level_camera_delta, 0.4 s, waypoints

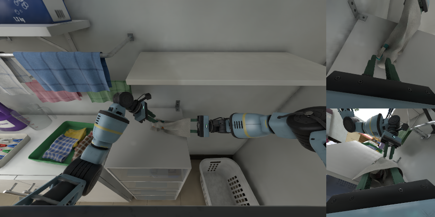R 117 467 367, -100 0 3, 2 -66 75, 45. L -55 463 416, 59 79 17, 15 10 -98, 26. Base. Head 0 43. Camera 1397, 0 68 73, 100 0 0

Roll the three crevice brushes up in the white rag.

R500501500500500500500 L509511502500500500500 B500500500 E499500
